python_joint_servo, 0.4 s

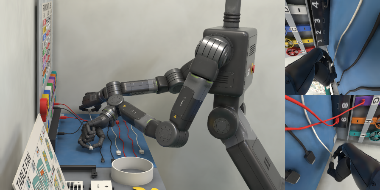R joints 50 1 -58 52 -16 -58 13, 665 -91 33, 39 -66 -65, 86 51 0, 4, tips 19 34 106, 18 62 108, 6 45 62, -10 43 56, -22 42 51. L joints 16 11 -23 91 -45 -103 21, 420 336 19, -38 66 -65, -87 -50 0, 1, tips 18 -37 106, 18 -61 108, 6 -45 63, -10 -43 56, -22 -42 51. Torso joints 340. Base. Camera -297 1675 601, 35 -91 -23, -93 -37 6
right.servo_j([0.871, 0.020, -1.008, 0.908, -0.278, -1.013, 0.219])
right.gripper.move(0.004)
right.move_thumb(0.019, 0.034, 0.106)
right.move_index(0.018, 0.062, 0.108)
right.move_middle(0.006, 0.045, 0.062)
right.move_ring(-0.010, 0.043, 0.056)
right.move_little(-0.022, 0.042, 0.051)
left.servo_j([0.287, 0.184, -0.396, 1.594, -0.779, -1.801, 0.369])
left.gripper.move(0.001)
left.move_thumb(0.018, -0.037, 0.106)
left.move_index(0.018, -0.061, 0.108)
left.move_middle(0.006, -0.045, 0.063)
left.move_ring(-0.010, -0.043, 0.056)
left.move_little(-0.022, -0.042, 0.051)
torso.move(0.340)
base.move(0.000, 0.000, 0.000)

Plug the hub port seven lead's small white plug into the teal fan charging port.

right.servo_j([0.847, 0.091, -1.046, 1.241, -0.149, -1.077, 0.021])
right.gripper.move(0.000)
right.move_thumb(0.019, 0.047, 0.098)
right.move_index(0.021, 0.047, 0.099)
right.move_ring(-0.010, 0.044, 0.054)
left.servo_j([0.322, 0.205, -0.411, 1.751, -0.763, -1.867, 0.206])
left.gripper.move(0.000)
left.move_thumb(0.018, -0.044, 0.101)
left.move_index(0.020, -0.051, 0.103)
left.move_middle(0.007, -0.045, 0.062)
left.move_little(-0.022, -0.042, 0.050)
